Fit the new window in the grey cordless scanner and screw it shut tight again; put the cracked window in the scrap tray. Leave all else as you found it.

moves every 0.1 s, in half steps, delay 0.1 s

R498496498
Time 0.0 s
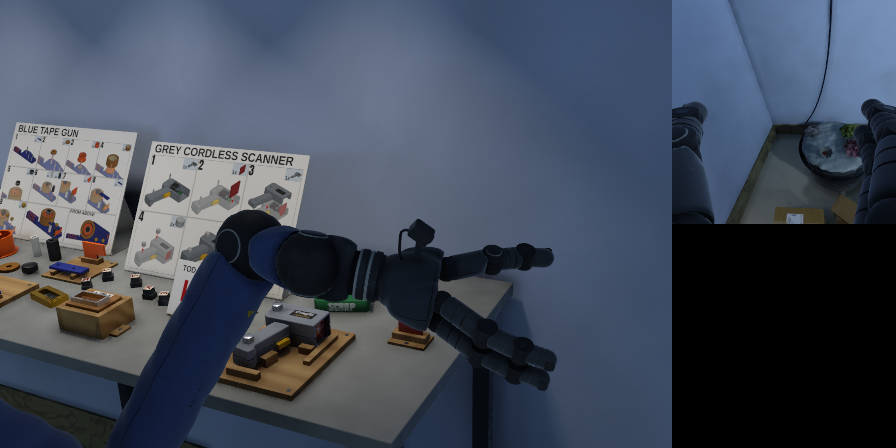C520 R548599459597518482477529407152t500408677i515590678m485590678e409676479

hold
hold
R496496500
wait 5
R496498498504500500500t500501500i500499500m500499500
R494506500528502504500t500509500i500491500m500491500
R490516503555506507500t500512500i500488500m500488500
R488522505575510511500t500511500i500489500m500489500
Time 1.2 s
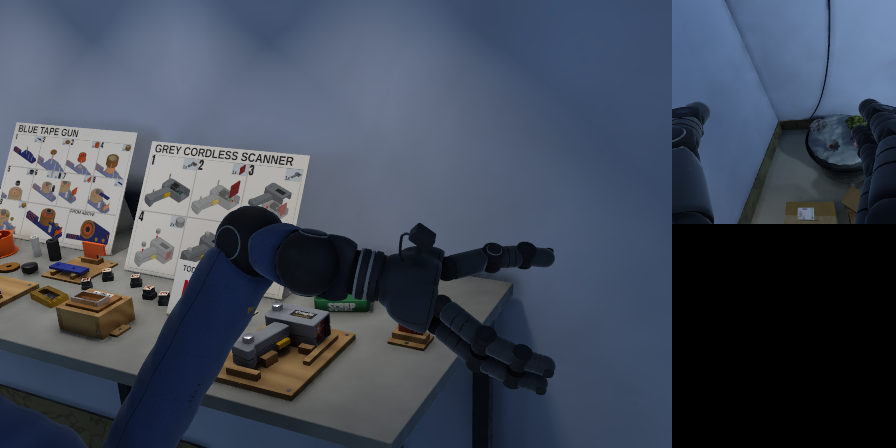C520 R547601460596522484476541412149t500413677i515585679m485585679e409675482

R488526507585514515500t500509499i500490499m500490499
R488526507589518516500t500507500i500489500m500489500e515418577
R486526507587520520500t500506500i500489500m500489500e521414575
R488524505579522521500t500506500i500489500m500489500e519404575
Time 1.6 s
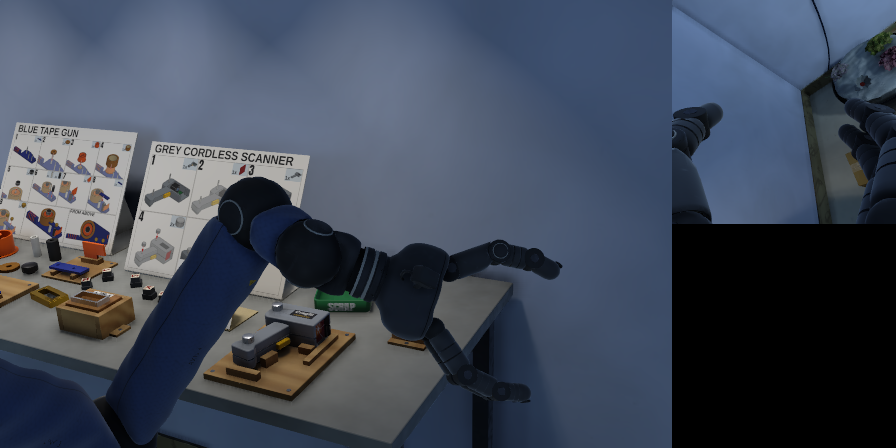C520 R545608461592539493462581454123t500425677i515571678m485571678e408661496

R488522505574522521500t500507500i500489500m500489500e505384586
R490522505568522522500t500507500i500489500m500489500e498368590
R490520505564524522500t500508500i500489500m500489500e499356584
R490520505560526522500t500508500i500489500m500488500e504356570
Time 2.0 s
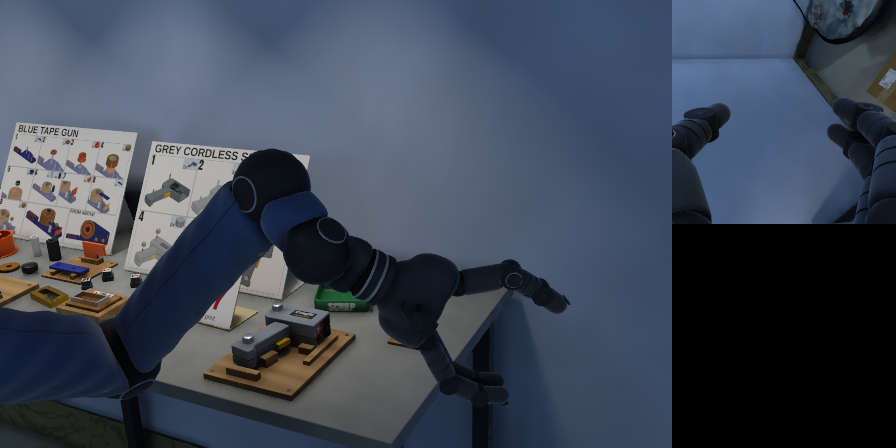C520 R544614463585553504447584508102t500433677i515558678m485558678e409638513

R490520505558528524500t500509500i500488497m500488497e512352561
R490518505558528526500t500509500i500488492m500488492e523350551
R490518505556528526500t500509499i500488486m500488485e527350540
R490520503554530529500t500509500i500488485m500488485e534350528
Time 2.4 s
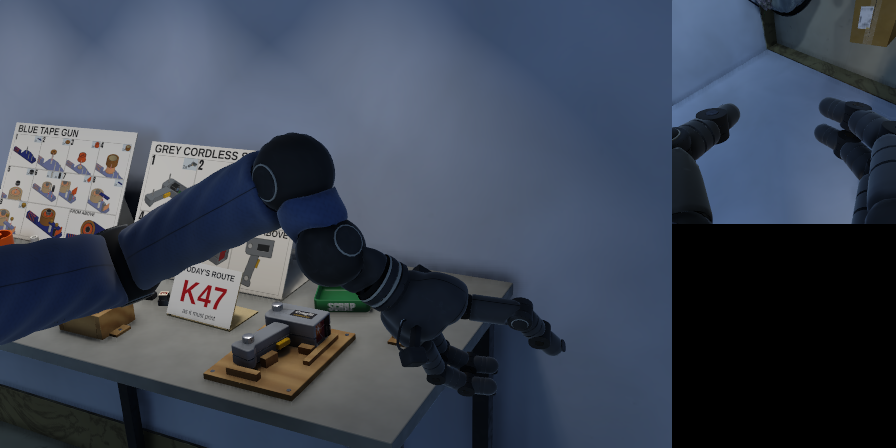C520 R542619464576563514440561552076t500444677i515542673m485542673e411608527

R490520503552530531500t500511494i500489489m500490489e543350517
R490518503550532531500t500512489i500490495m500490495e546354503
R490518505550532531500t500512485i500493499e552362497
R490514505538526526500t500512487i500495500m500495500e542398491
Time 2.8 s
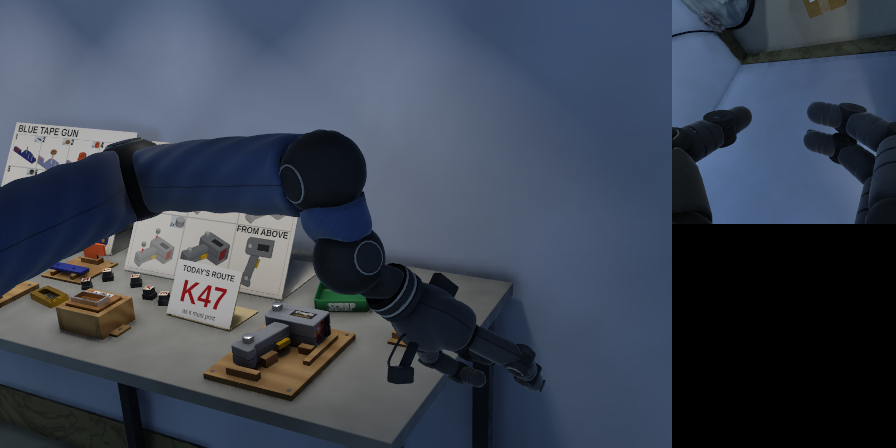C520 R540624466566571524446522581049t500458669i515529660m485529660e419576531

R494506500517512515500t500510492
R496496500t500508496
R496496500500500502500t500506499
R498494498500500500500t500495503i500498499m500498499
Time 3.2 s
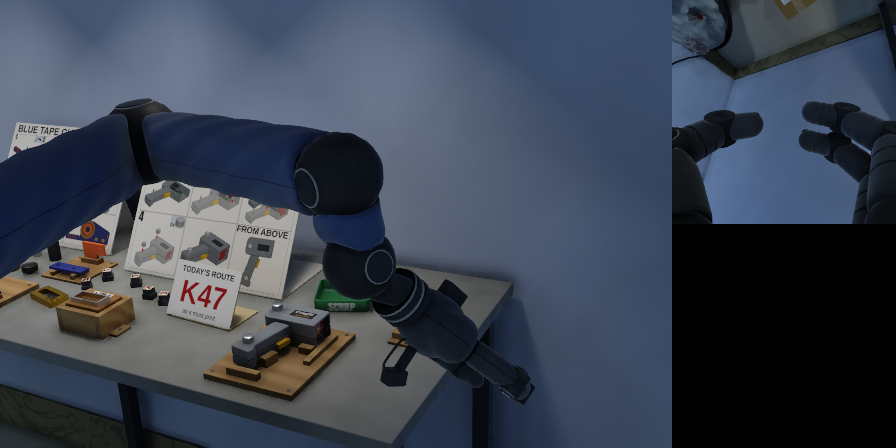C520 R539626466562574528452507588033t500470658i515526660m485526660e424562529

Rt500502501i500500499m500499500
Rt500502500m500501500 B500500501
Ri500501500m500501500 B500500507
B500500518
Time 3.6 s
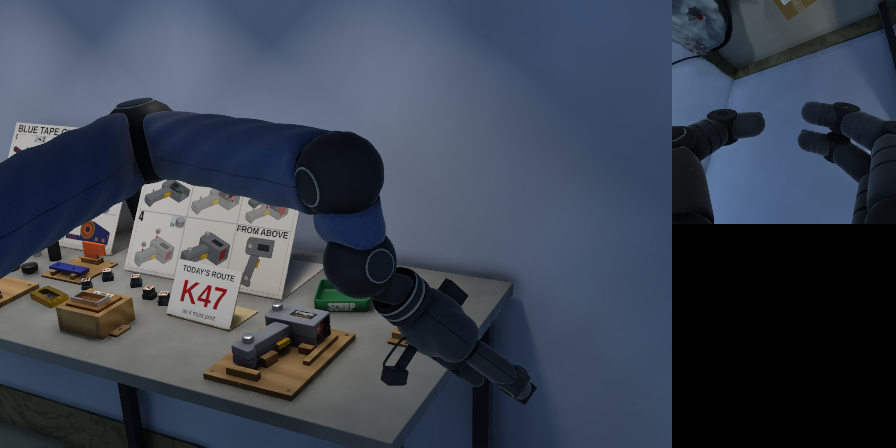C520 R540626467562574528452507588031t500471659i515525659m485525660e424562529

B500500532
B500500545
B500500556
B500500564
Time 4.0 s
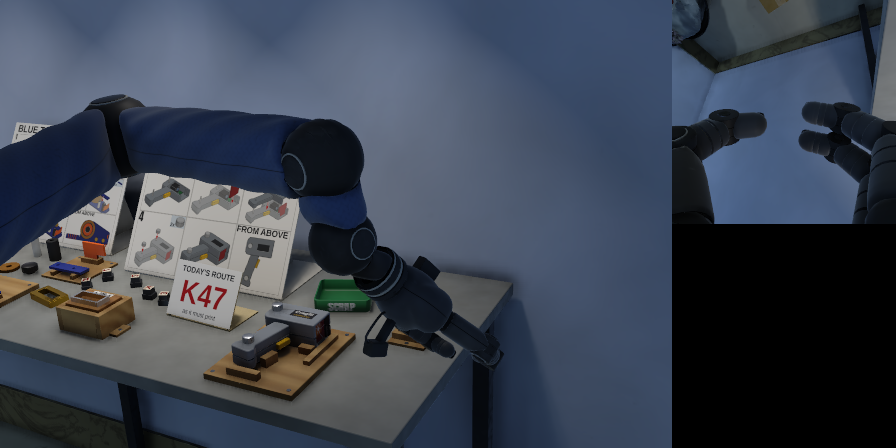C520 R532626489558574534443507582031t500472659i515525660m485526660e413562538

B500500571
B500500576
B500500577
B500500576
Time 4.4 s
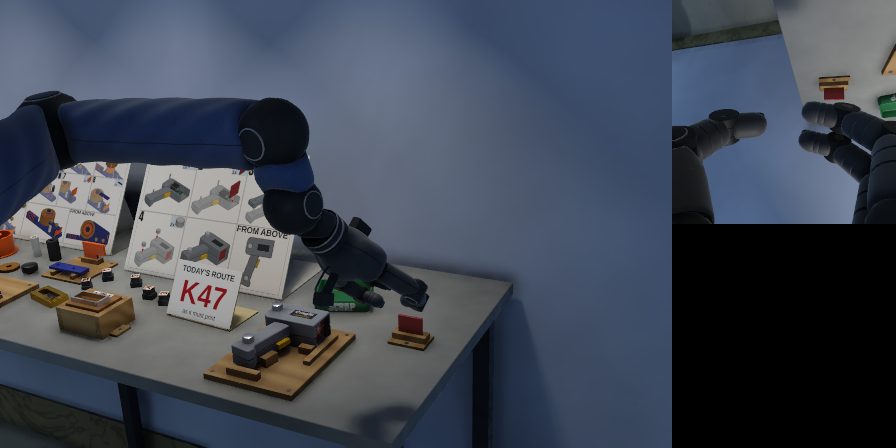C520 R509626531550574546427507568031t500472659i515525660m485526660e384562553

B500500572
B500500565
B500500556
B500500546
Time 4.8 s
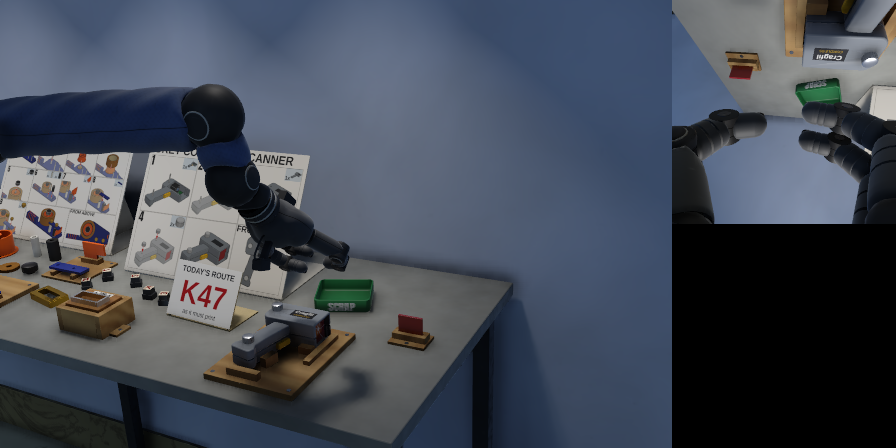C520 R479626566540574555415507552031t500472659i515525660m485526660e351562563

B500500534
B500500520
hold
hold
